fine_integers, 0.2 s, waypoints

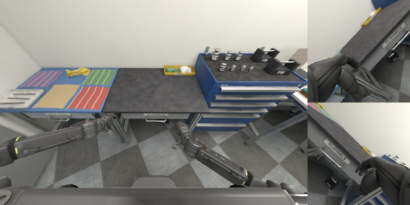R 424 -156 821, 34 3 -94, 94 6 34, 34, tips 12 16 105, 20 62 105, 5 63 105, -9 34 55, -18 33 50. L 444 256 866, 14 -2 -99, -98 14 -14, 60, tips 13 -3 104, 20 -76 105, 6 -76 105, -9 -34 55, -18 -33 50. Base. Head 0 50. Camera 129 1 1448, 64 0 -77, 0 -100 0
42351,-15553,82136,19670,21086,3754,3388,1233,1617,10459,2042,6237,10534,498,6294,10520,-855,3358,5536,-1762,3307,4971,44443,25585,86619,-19994,22979,-1575,6043,1296,-295,10421,1998,-7599,10535,554,-7596,10505,-864,-3418,5497,-1806,-3272,4969,0,0,0,-7,8732

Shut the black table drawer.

done
